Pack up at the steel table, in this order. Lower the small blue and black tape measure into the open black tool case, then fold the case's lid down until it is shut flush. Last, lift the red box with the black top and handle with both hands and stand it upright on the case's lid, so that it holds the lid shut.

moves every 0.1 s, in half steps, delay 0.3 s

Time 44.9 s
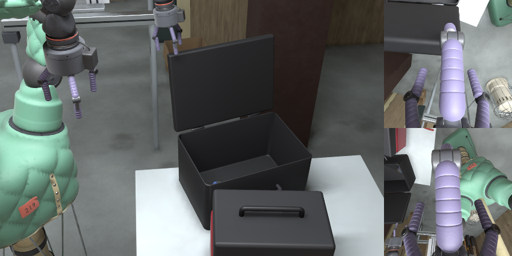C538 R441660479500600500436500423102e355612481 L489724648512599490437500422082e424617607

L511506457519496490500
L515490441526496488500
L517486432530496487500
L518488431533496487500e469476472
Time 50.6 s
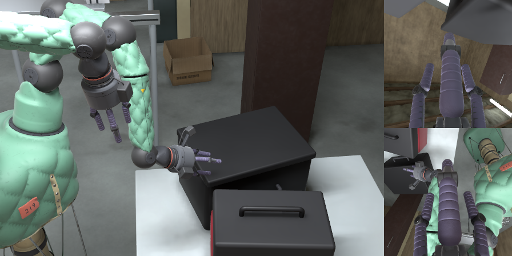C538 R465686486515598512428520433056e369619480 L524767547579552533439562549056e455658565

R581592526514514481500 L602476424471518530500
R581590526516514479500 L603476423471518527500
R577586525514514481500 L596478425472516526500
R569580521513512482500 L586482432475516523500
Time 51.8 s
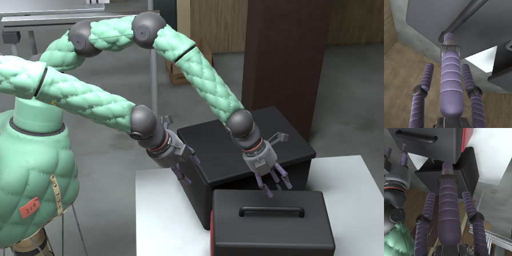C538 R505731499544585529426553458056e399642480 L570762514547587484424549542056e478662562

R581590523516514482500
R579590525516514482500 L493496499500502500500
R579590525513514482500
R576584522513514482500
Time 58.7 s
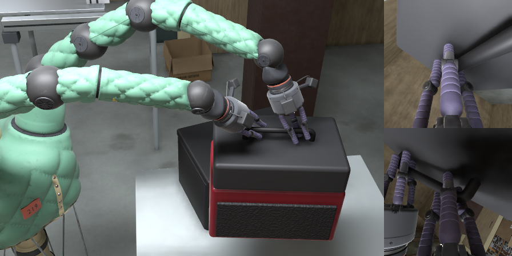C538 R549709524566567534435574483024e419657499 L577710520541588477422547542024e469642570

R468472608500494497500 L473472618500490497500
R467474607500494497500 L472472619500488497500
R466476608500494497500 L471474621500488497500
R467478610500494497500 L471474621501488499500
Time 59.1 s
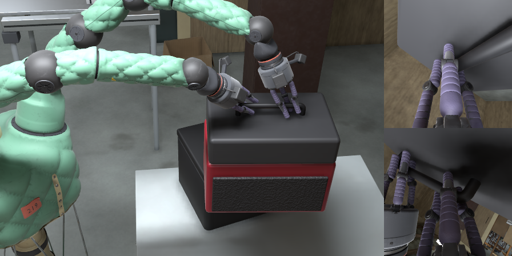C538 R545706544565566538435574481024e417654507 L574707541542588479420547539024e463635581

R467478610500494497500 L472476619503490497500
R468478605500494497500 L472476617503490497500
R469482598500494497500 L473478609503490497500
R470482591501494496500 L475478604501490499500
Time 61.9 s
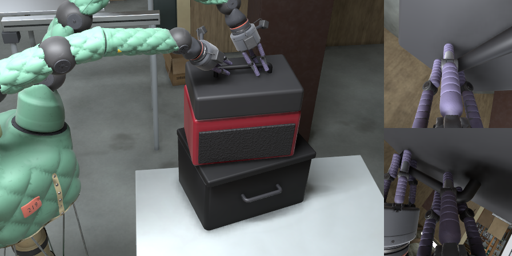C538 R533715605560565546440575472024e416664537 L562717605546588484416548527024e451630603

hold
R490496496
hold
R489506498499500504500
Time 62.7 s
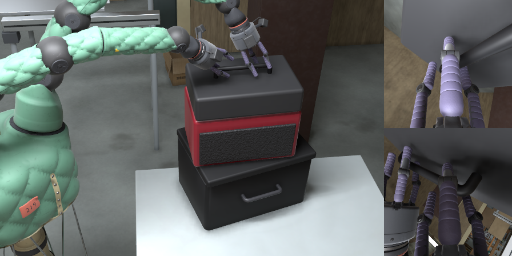C538 R532714604560565546440575473052e417665538 L561716605546588485416548526052e451631603

R472478483 L479472503
R459460471 L469450508
R445446462 L460430510
R435438456 L451420510
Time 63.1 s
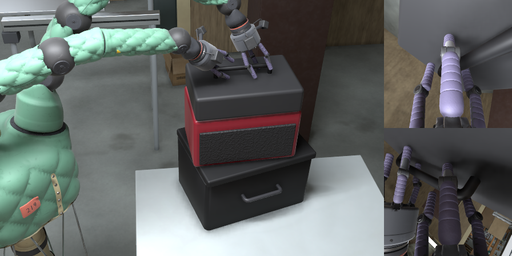C538 R532714604560565546439575473052e416663537 L561716605545588485416547526052e451630603

R428438452 L441418509
R425442449 L435422507
R422450450 L429430504
R426458454 L431440503
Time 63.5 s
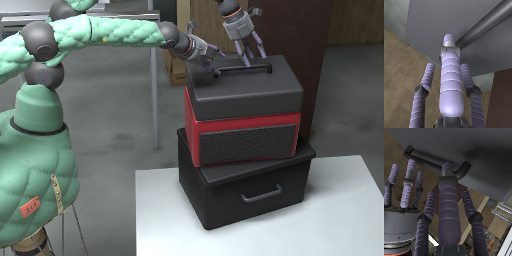C538 R522705597560565546440575473052e408646529 L554704607545588485416548526052e442624603

R435466462 L438450501
R452476473 L455464500
R472486486 L473478500
R488494495 L489490501
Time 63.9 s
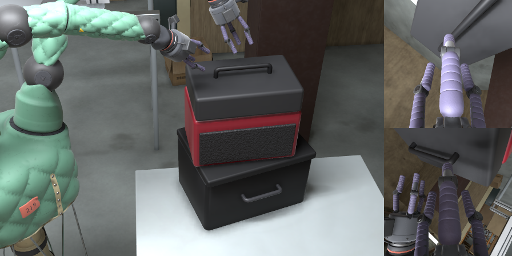C538 R509697588561565546440575473052e397634522 L542693608546588485416548526052e430617602

hold
hold
hold
hold
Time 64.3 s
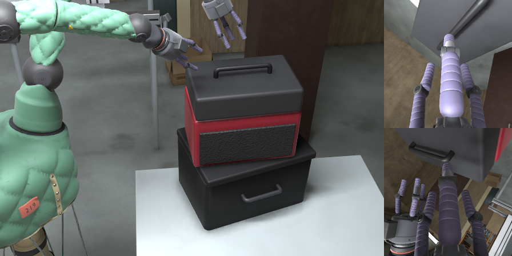C538 R506696587560565546439575473052e394631520 L539691608545588485416547526052e427616602

hold
R493494499 L494494498
hold
hold
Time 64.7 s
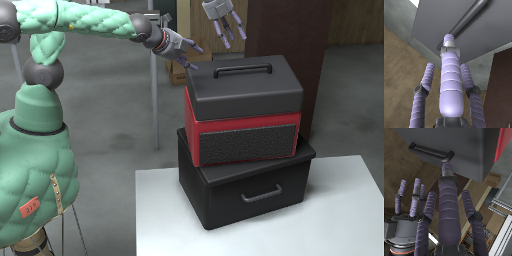C538 R506696587560566546439575473052e394631520 L539691608545588485416547526052e427616602

hold
hold
hold
hold
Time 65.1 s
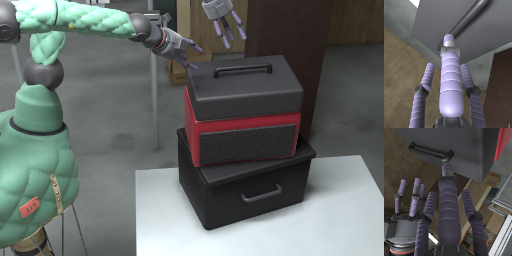C538 R506695587560566546439575473052e394631520 L539691608545588485416547526052e427616602

hold
hold
hold
hold
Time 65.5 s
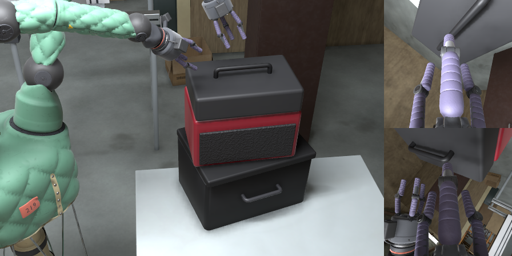C538 R506695587560566546439575473052e394631520 L539691608545588485416547526052e427616602

hold
hold
hold
hold
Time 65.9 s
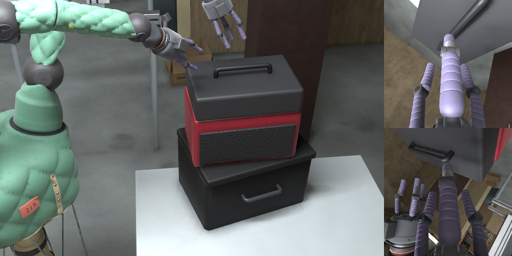C538 R506695587560566546439575473052e394631520 L539691608545588485416547526052e427616602

done
